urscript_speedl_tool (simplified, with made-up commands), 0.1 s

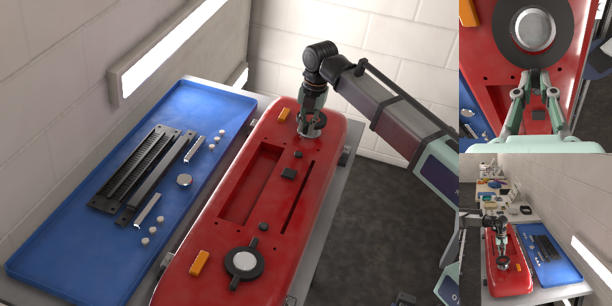R 273 882 1193, 0 100 0, 93 0 -38, 13. Base. Camera 1006, 4 64 77, 100 -6 0

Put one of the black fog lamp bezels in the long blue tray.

speedl(in_tool([0.005, -0.079, -0.010, 0.00, 0.00, 0.00]), a=5)
rq_move(255)
set_base([0.000, 0.000, 0.00])
